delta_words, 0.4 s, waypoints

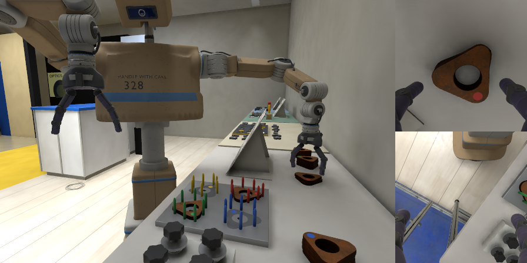R -280 86 563, 0 100 0, 98 0 21, 126, tips 0 -74 146, 0 74 147. L 441 299 867, 0 100 0, 61 1 -79, 99, tips 0 58 146, 0 -57 147. Base. Camera 352, 0 17 99, 100 0 0

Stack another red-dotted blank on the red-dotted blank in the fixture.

R right 0 tipaway 0i500500500 L left 2 down 22 open 1t500500500i500500500 B500500500
